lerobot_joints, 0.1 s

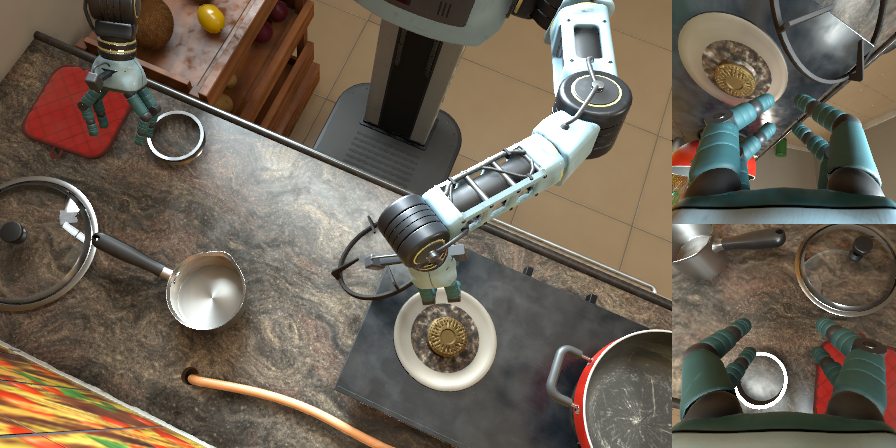R joints 38 87 -35 112 80 -55 104, 535 -385 141, 61 13 -78, 21 -98 0, 66, tips 18 -42 131, 19 41 131, -19 41 131, -19 -41 131. L joints 108 20 -105 58 96 -110 59, 561 224 198, -13 34 -93, -90 -43 -3, 19, tips 19 18 131, 19 -18 131, -19 -17 131, -19 17 131. Torso joints 641. Camera 832 128 1041, -31 -10 -94, -41 91 4
{"right_j1.pos": 37.6, "right_j2.pos": 86.9, "right_j3.pos": -35.4, "right_j4.pos": 111.7, "right_j5.pos": 80.0, "right_j6.pos": -54.9, "right_j7.pos": 103.8, "right_grip.pos": 59, "right_thumb_x.pos": 18.4, "right_thumb_y.pos": -41.5, "right_thumb_z.pos": 130.5, "right_index_x.pos": 18.6, "right_index_y.pos": 41.0, "right_index_z.pos": 130.8, "right_middle_x.pos": -18.6, "right_middle_y.pos": 41.2, "right_middle_z.pos": 131.0, "right_ring_x.pos": -18.6, "right_ring_y.pos": -41.3, "right_ring_z.pos": 131.0, "left_j1.pos": 107.9, "left_j2.pos": 20.4, "left_j3.pos": -104.6, "left_j4.pos": 58.1, "left_j5.pos": 96.2, "left_j6.pos": -109.8, "left_j7.pos": 59.3, "left_grip.pos": 17, "left_thumb_x.pos": 18.6, "left_thumb_y.pos": 17.6, "left_thumb_z.pos": 130.8, "left_index_x.pos": 18.6, "left_index_y.pos": -17.7, "left_index_z.pos": 131.1, "left_middle_x.pos": -18.6, "left_middle_y.pos": -17.3, "left_middle_z.pos": 131.0, "left_ring_x.pos": -18.6, "left_ring_y.pos": 17.4, "left_ring_z.pos": 130.9, "t1.pos": 641.5}

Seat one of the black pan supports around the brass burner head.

{"right_j1.pos": 37.6, "right_j2.pos": 86.9, "right_j3.pos": -35.4, "right_j4.pos": 111.7, "right_j5.pos": 80.0, "right_j6.pos": -54.8, "right_j7.pos": 103.8, "right_grip.pos": 59, "right_thumb_x.pos": 18.8, "right_thumb_y.pos": -42.2, "right_thumb_z.pos": 130.5, "right_index_x.pos": 18.6, "right_index_y.pos": 40.7, "right_index_z.pos": 130.8, "right_middle_x.pos": -18.6, "right_middle_y.pos": 41.0, "right_middle_z.pos": 131.0, "right_ring_x.pos": -18.6, "right_ring_y.pos": -41.1, "right_ring_z.pos": 131.0, "left_j1.pos": 108.6, "left_j2.pos": 14.4, "left_j3.pos": -108.4, "left_j4.pos": 56.5, "left_j5.pos": 95.7, "left_j6.pos": -110.1, "left_j7.pos": 46.7, "left_grip.pos": 16, "left_thumb_x.pos": 18.6, "left_thumb_y.pos": 16.9, "left_thumb_z.pos": 131.5, "left_index_x.pos": 18.6, "left_index_y.pos": -16.9, "left_index_z.pos": 131.1, "left_middle_x.pos": -18.6, "left_middle_y.pos": -17.7, "left_middle_z.pos": 131.1, "left_ring_x.pos": -18.6, "left_ring_y.pos": 16.9, "left_ring_z.pos": 131.0, "t1.pos": 641.7}
